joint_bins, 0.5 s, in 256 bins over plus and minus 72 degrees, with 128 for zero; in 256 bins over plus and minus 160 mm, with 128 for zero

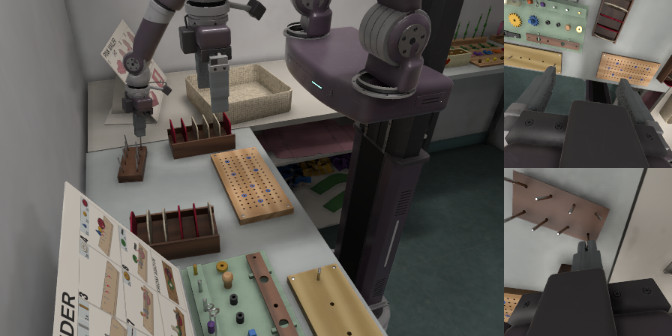R joints 15 69 16 63 10 26 -42, 554 -304 88, 12 5 -99, 33 -94 -1, 3. L joints 2 11 13 102 0 54 -2, 429 196 420, 0 0 -100, 0 -100 0, 94. Torso joints 865. Base. Camera 573 836 718, -27 -77 -58, -95 32 1

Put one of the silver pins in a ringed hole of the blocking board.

122 108 140 151 131 113 130 0 128 128 128 128 128 128 128 255 128 128 128 128
